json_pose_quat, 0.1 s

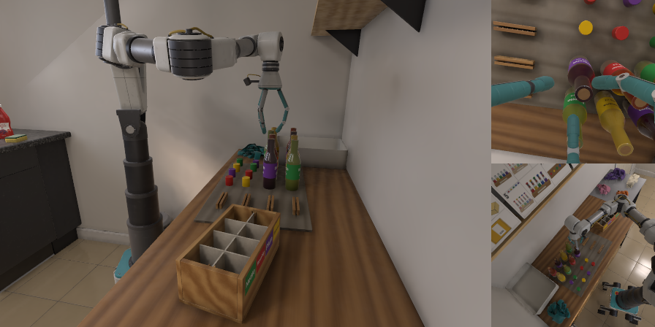R 536 -244 249, 0 -1 -100, 63 77 0, 52, tips 0 -32 200, 28 16 199, -28 16 200. Base. Camera 301 -1200 427, 15 94 -30, 99 -15 1
{"arm": {"position": [0.536, -0.244, 0.249], "rotation": [0.001, 0.336, 0.942, -0.002], "gripper": 0.052, "thumb": [0.000, -0.032, 0.200], "index": [0.028, 0.016, 0.199], "middle": [-0.028, 0.016, 0.200]}, "base": [0.000, 0.000, 0.000]}

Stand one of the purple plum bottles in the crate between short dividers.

{"arm": {"position": [0.546, -0.234, 0.247], "rotation": [-0.002, 0.393, 0.920, 0.001], "index": [0.028, 0.017, 0.199]}}
